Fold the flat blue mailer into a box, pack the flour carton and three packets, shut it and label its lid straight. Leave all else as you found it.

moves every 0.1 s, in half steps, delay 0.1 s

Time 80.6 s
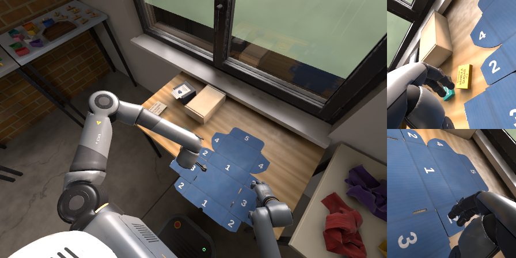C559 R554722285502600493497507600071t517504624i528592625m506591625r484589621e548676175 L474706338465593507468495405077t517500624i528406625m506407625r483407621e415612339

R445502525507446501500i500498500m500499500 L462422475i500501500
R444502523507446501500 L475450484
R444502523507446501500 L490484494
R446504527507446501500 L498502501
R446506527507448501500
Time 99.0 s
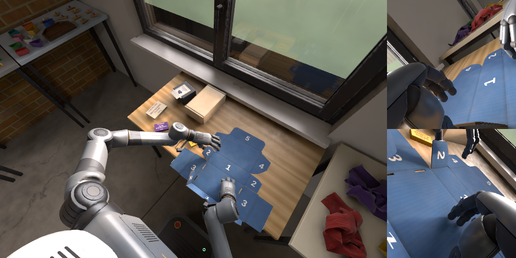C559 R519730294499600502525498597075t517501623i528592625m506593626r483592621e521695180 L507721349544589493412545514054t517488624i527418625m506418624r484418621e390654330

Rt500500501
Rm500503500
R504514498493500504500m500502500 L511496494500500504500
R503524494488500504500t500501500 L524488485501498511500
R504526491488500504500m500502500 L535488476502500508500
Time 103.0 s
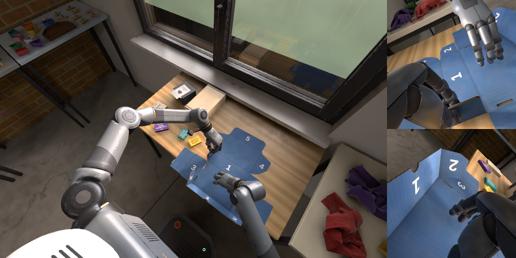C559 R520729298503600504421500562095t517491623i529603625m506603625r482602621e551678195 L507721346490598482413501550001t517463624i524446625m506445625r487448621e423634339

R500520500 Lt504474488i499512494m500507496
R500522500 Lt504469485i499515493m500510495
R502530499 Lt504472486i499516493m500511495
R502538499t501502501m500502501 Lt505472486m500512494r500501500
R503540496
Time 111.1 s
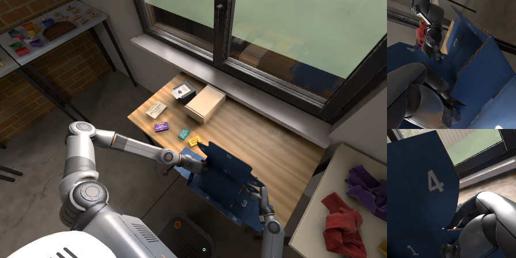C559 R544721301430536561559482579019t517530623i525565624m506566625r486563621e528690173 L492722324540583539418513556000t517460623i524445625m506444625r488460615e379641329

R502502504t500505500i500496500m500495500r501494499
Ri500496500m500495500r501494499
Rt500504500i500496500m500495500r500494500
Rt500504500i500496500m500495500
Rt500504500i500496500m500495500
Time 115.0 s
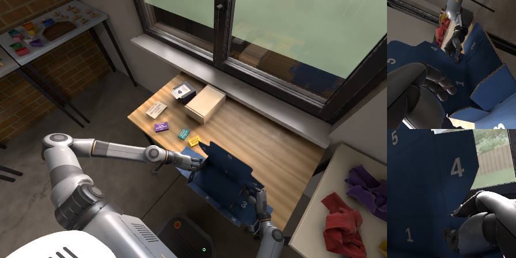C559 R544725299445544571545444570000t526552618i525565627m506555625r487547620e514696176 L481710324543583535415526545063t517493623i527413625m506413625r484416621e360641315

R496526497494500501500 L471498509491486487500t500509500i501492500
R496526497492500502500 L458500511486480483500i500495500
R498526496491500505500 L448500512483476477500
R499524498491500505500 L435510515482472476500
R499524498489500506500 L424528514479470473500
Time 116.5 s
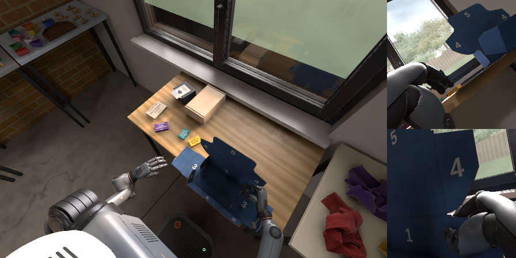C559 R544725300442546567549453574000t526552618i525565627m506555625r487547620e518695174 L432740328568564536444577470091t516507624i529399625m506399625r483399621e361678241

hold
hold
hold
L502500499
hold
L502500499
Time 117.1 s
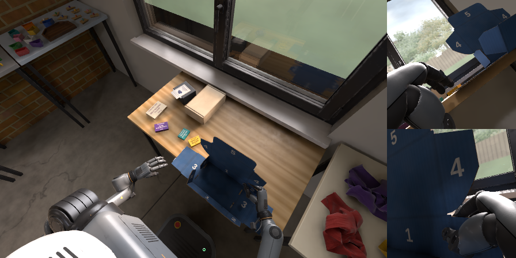C559 R544725300442546567549453574000t526552618i525565627m506555625r487547620e518695174 L432740328568564536443577470091t516507624i529399625m506399625r483399621e361678241

hold
hold
L511544499498498501500
L521580498
R495526496494498501500 L529562507500498500500
L533524519
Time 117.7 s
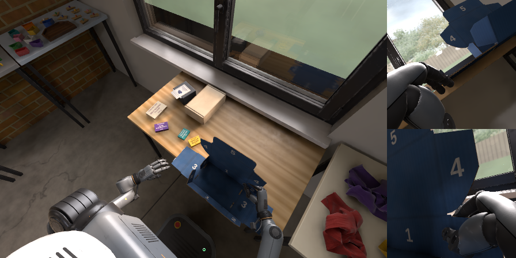C559 R544725300442546567549454574000t526552618i525565627m506555625r487547620e518695174 L435751328568564536444577469091t516507624i529399625m506399625r483399621e365682243

R497526495 L534506525
L531494524499502503500
L519458519498508505500
L510418515496516509500t500498500i500502500m500502500r500502500
L512400509493526513500t500496501m500501500
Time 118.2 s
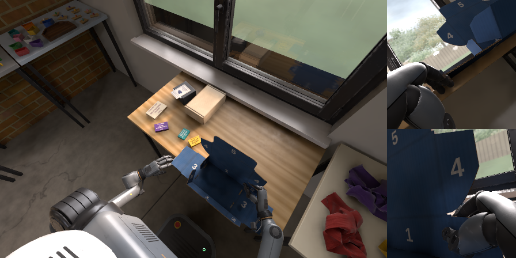C559 R544725300442546567549454574000t526552618i525565627m506555625r487547620e519694174 L441746333567566533441575471091t516507624i529399625m506399625r483399621e366685248

L525400505494532515500t500491502i500504501m500503500r500504500
R495526496 L538406495494524515500t500483502i499508501m500505500
L550412484495514516500t501482501i499509501m500506500r500504500
L559420470497504515500t501477500i499512501m500507500
L561432465498496513500t501478497i499512500m500508500
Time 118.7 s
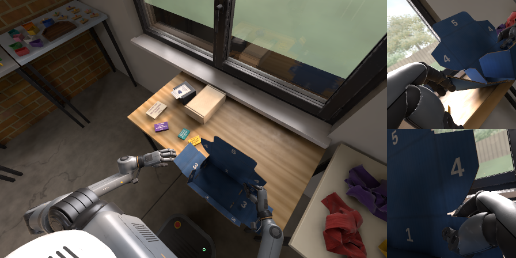C559 R544725300442546567549454574000t526552618i525565627m506555625r487547620e519694174 L450721331562577517426564480063t517488626i527411626m506406625r483404621e348668261

L539458476497494506500t501486497m500507500r500501500e484472518
Lt499513498i500499498m500507500r501511500e488476520
L504500503500500500500t499524500i501489498m500499500r500505500e491480521
Lt499526500i502481497m500492500r500498500e492480523
Li502482498e493480520
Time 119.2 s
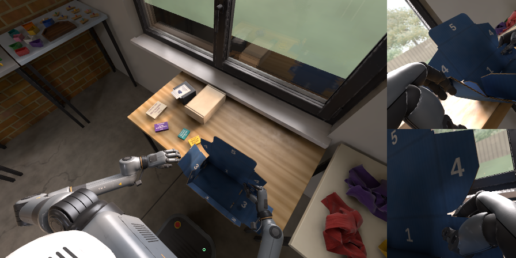C559 R544725300442547567549454574000t526552618i525565627m506555625r487547620e519694174 L456713327558580517423560477059t517490624i527415625m506413625r484412621e344660267

Re504498498 L503502501i501487498m500495500e493480517
Le493482517
L501502502e493480517
Li500499500e495482516
Li500502501e497484515
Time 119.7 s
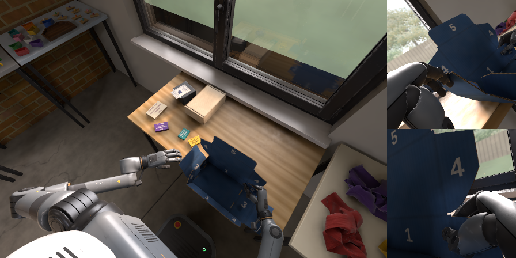C559 R544725300442547567549454574000t526552618i525565627m506555625r487547620e519694174 L456713327558580517424560477081t517501624i529400623m506406625r483406621e342654273

Li500503501e497484515
Li500504501e498482517
Li500504501e498482517
Li500503501e497480520
Li500503500e498480522
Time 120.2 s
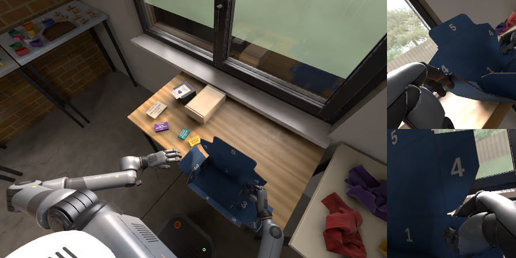C559 R544725300442547567549454574000t526552618i525565627m506555625r487547620e519694174 L456713327558580517424561477079t517501624i528404625m506406625r483406621e341650277

Li500502500e500476525
Le500470530
Le506466540
L503502501e510456552
Le515446560
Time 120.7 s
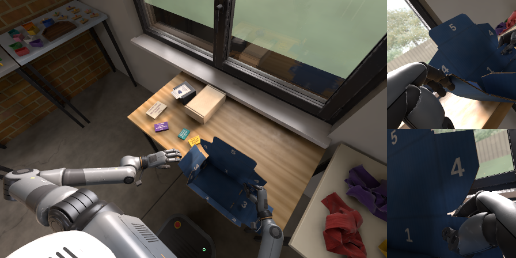C559 R544725300442547567549454574000t526552618i525565627m506555625r487547620e519694174 L457713327558579517424561478077t517501624i528407625m506406625r483406621e341642285

L503502501t500498500i500501500m500502500r500501500e522442566
L512496496499496503500t500496500i500502500m500501500r500502500e516470537
L523490488499492503500t500492501i500504500m500502500e504492512
L529486478497490504500t500499500i500499500m500501500e505500509
L529486478498488505500t500502500e495522487
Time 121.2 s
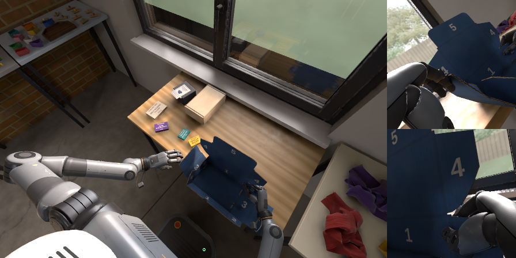C559 R544725300442547567549454574000t526553618i525565627m506555625r487547620e519694174 L459712325557580519424560474070t517495624i527411625m506408625r483408621e345633296

L530488479498488505500e487548464
L529488470498486501500e485576435
R494526494499498498500 L526494461503478496500i500498500e486608387
R493526492503500496500 L522502456505472493500e502626340
R493526492502500495500 L519506456505468493500e527616310
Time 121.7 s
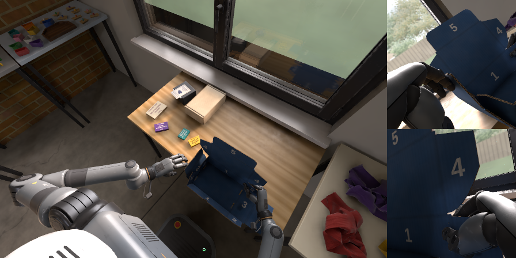C559 R544725300442546567548452574000t526553618i525565627m506555625r487547619e519694174 L466709317553580529430560462074t517498624i528408625m506408625r483408621e342649282

R496526493502498495500 L517506456507468492500e557588294
R496526493501498497500 L521508459507468492500i500500499e583558291
R496526493503500496500 L531514465509470488500e608534309
R494526494502500495500 L545518469511474487500
R495526496500500496500 L560520488507494492500i500501500
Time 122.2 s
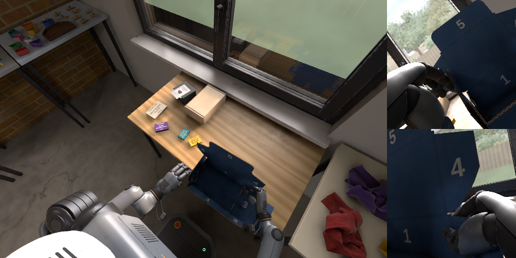C559 R544725299444544570546446571000t526553618i525565627m506555625r487547620e516696175 L471712306549572549450569449075t517499624i528407624m506408625r483408621e359670229

L569520517500520500500e480564618
L559518529491536509500i500501501
L542516527484538517500
L533516519485530522500t505495501e464484740
R495526498 L526514511488522520500t506495502r500502500e494470683
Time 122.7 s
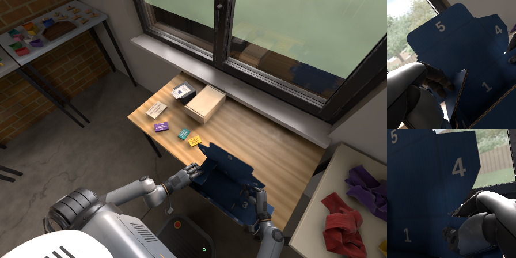C559 R544725299445545571545445570000t526553617i525565627m506555625r487547620e515696175 L484715308553577535436564457080t512505622i528407625m506408625r483408621e358679257

L522514504490516515500t506491502i500503500m500501500r500506500e511456660
L522514499489516513500t506488502i500504500m500502500e531434670
L519514501490514515500e551414670
L521516500491510512500e563418641
L517518502493508513500e564426611
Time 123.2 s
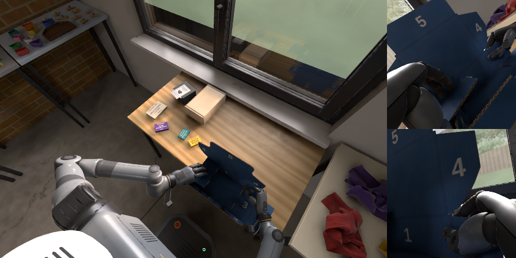C559 R544725299446545571545445570000t526553617i525565627m506555625r487547620e515696176 L487717308546586521421550464082t512506622i528407624m506408624r484414621e361662305

L516520500493508513500t505487502e574430594
L517524498491508514500e585430586
R493526499 L516526500492508515500e593424579
L519528497492508518500e606426570
L518530499491508521500e615420561
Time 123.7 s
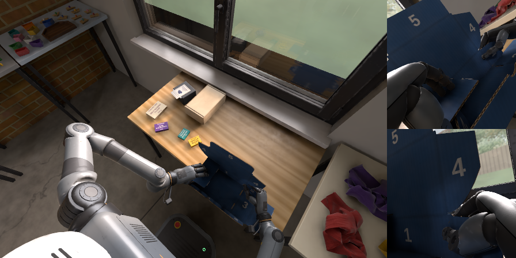C559 R544725298446545571546445570000t526553617i525565627m506555625r487547620e515696176 L488717308543589517417546468084t513507622i528406624m506406623r484414621e378641329

L507534505492516523500e601418543
L491538505494532526500e554428521
L483540502493546529500
L479542500492550527500
R493526499 L484546500490550528500t501495501i499511502m500509502r500497501e536462508
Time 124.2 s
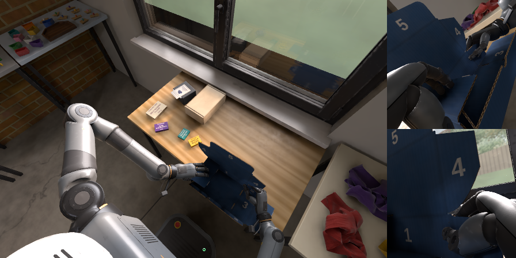C559 R544725298445544571545445570000t526553617i525565627m506555625r487547620e515696176 L486717310538592509409539490078t517496624i528401623m506400623r484412620e390622336

L496546505490550533500t500496501i499513502m500512502e573454517
R506504503500500500500 L506504503500500500500t500497500m500512502r500503501e500502500 B500500500
Lt500500499i499512502m500511502r500502501e490520499
Lt500505499i500505501m500505501r500498500
Lt500509499i500501500m500501500r499494500
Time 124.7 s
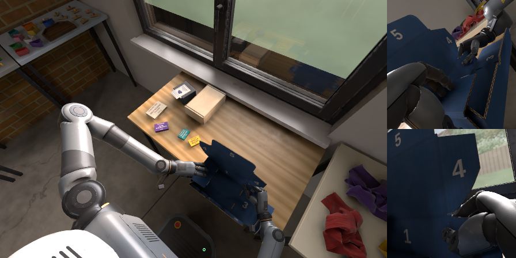C559 R545725299445544571546445570000t526551618i525564627m506554624r487547619e515696175 L486716311541591505409541502069t517492624i528407625m506406624r484413621e386620334

R502508499 Li500500501m500501501
R500508500500500500500 Li500501500
R500510500 L499510503
Ri498475490m500493496e495488507 Li500502500m500502501e515496508
R501510497e493478513 L501510502m500503501e519494510
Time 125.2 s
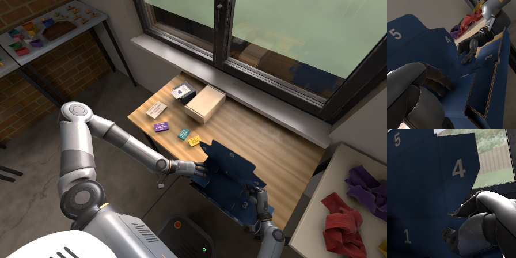C559 R545725299445544571546445570000t526551618i525564627m506554624r487547619e515696176 L486716311539592505408539502078t517500623i528405624m506404624r483407621e387618334

Re492474515 Li500503501e521494509
R501508497e493478513 Le517494507
Re494482510 L501510502498498505500m500504501e515496506
Li500504500
Lm500505501
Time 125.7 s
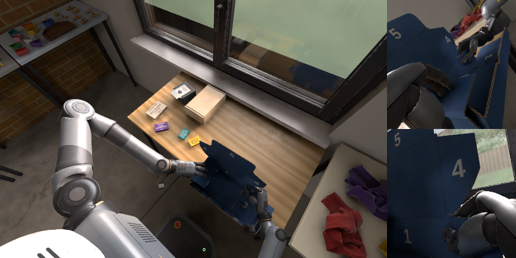C559 R545725299445544571546445570000t526551618i525564626m506554624r487547619e514690179 L486716311539592505408539502078t517500623i528406625m506405624r483407621e389617335

hold
hold
R502514499 L480504484493498490500t500499500i500504500r500501500
R502518499 L460496469488496477500i500503500
R501522497 L460492472491482475500
R500526496 L473492483498466480500t500499500i500501501
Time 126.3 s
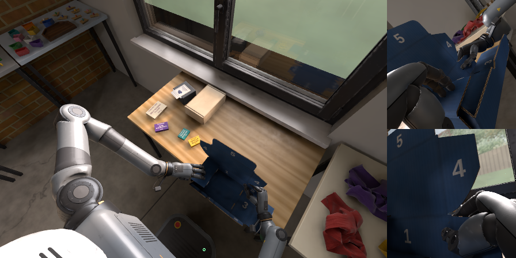C559 R545725299445543571546444569000t527552618i525564626m506554624r487547619e514690179 L482716307546589502411546500075t517499623i528409624m506408625r483407621e381621332

R501528497t495515493i498474490m500491496 L484496488501458486500
L488496491502456487500m500499499
L493498495501456490500
L498500496503456494500
L504502498504456495500m500499500
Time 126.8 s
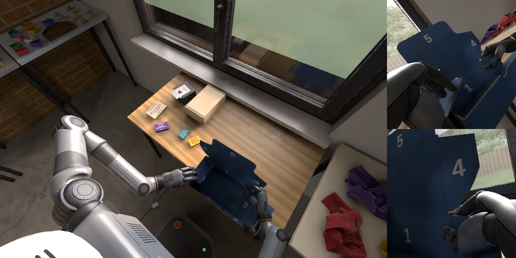C559 R545725299445543571545444569000t527553618i525566626m506554625r487547619e514690180 L477714304555581521425559470073t517499623i528409625m506409624r483408621e377631329

L505502497504456495500
L505502497504456495500
L509504500504456495500i500500499e536578483
L519504510504462495500
L532502521504472498500i500499499
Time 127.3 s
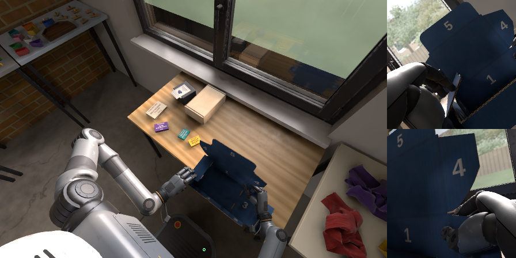C559 R545725299445543571545444569000t527553618i525566626m506554625r487547619e514690180 L477714303546577545446564446073t517498623i528409625m506408624r483408621e384651326

L538502532504484498500i500499500
R500526500496502500500 L536504533504492498500
L522502524
hold
R496524497
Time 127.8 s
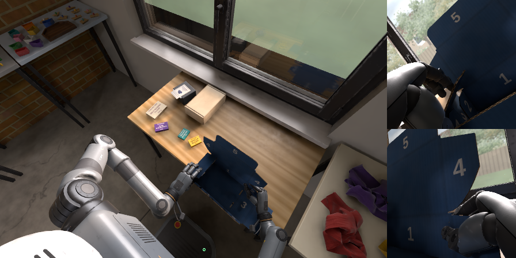C559 R545725299445543572546444569000t528554618i525566627m506553624r487547619e514690180 L483714310540574553456567440075t516499623i528408624m506408624r483408621e391658324

hold
R495524496 L505502502t501498501
R493526492
R490530490 L504502503500502500500
L504506507505508497500
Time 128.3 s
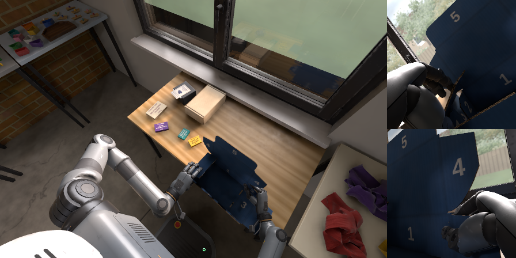C559 R545725299446543572546444569000t528554618i525566627m506554625r487547619e514690180 L484714310541574553456567440075t517499624i528408624m506408624r483408621e391658324

L506508511510516493500t501498500
L509508513508520493500i500500501
R494528494 L510508515504522498500
L513508516500524500500e496464518
L512508514499522503500i500501500
